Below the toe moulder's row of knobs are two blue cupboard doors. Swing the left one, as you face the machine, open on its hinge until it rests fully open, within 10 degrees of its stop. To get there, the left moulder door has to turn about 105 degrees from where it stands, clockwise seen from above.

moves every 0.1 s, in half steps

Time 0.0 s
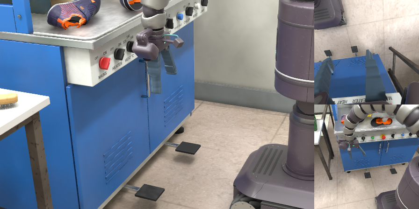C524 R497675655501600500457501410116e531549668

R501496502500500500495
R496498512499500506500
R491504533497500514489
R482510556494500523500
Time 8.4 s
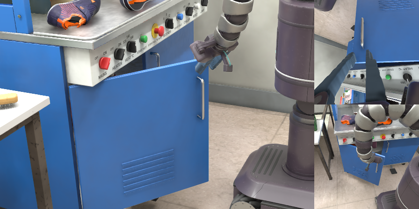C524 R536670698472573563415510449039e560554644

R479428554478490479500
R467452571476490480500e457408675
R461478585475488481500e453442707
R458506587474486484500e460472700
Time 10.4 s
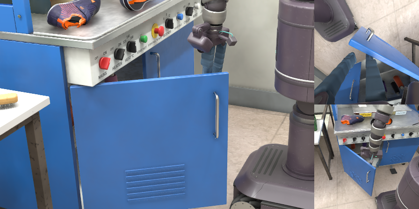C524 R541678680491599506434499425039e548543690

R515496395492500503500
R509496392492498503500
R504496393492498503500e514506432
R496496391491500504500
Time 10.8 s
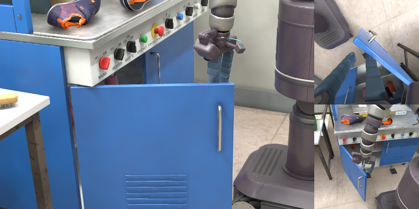C524 R544678656490600502434495425039e551544672

R491494395491500504500
R485494394489498505500
R476494395487500506500
R474492399487500506500
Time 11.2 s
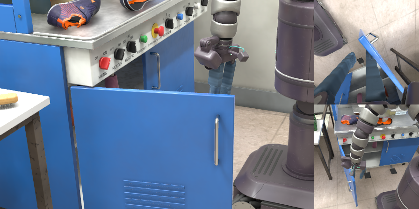C524 R542679630489599496434489426039e555546658

R469492405488498508500
R470494414490498507500
R466492419490500507500
R465492427488500508500
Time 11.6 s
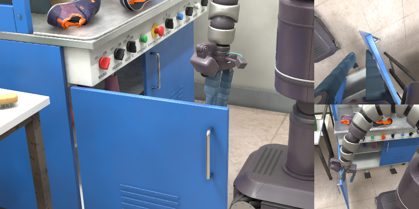C524 R536678611486598489435483426039e558549648

R468494435490500510500
R464494440491500508500
R469494448492498506500
R471494454493500507500
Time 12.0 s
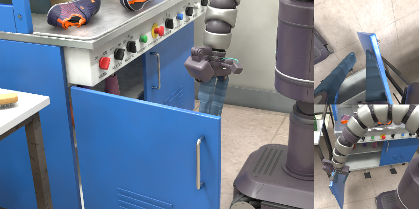C524 R531678599484597484436477427039e560552640

R474496462493500507500
R478496469493500505500
R479494473495500503500
R483496478496500505500
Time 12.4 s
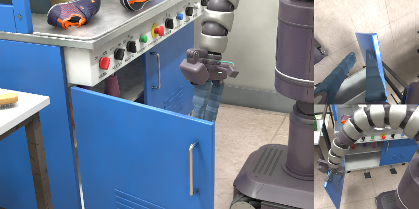C524 R525677590481596480436472428039e561554635

R489498484496500505500
R496498491
hold
R501496502
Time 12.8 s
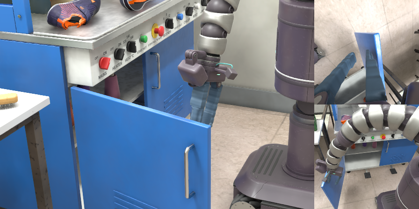C524 R523678587479595478437470429039e562555633

R501496502
R502496503
R515488519
R530474537
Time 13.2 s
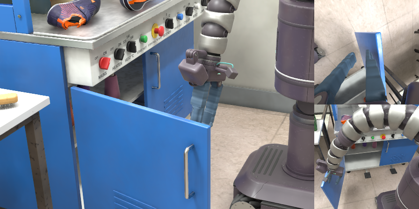C524 R524677589479595478437470429039e561554635

R539454546
R548440552
R543436548
R533444538
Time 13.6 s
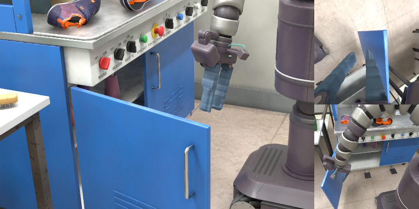C524 R533666599478595477438468429039e561542648

R520462522
R511484512
hold
R502496503
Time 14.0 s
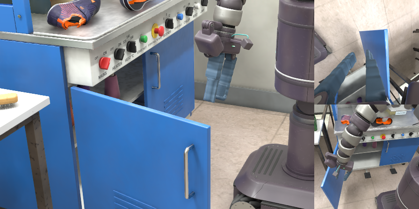C524 R535662601479595478437469429039e561537652

hold
hold
hold
hold
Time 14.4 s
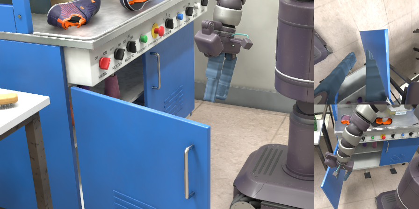C524 R536661602479595478437469429039e561537652

hold
hold
hold
hold
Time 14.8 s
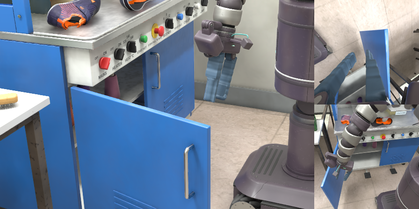C524 R536661602479595478437469429039e561537652

done
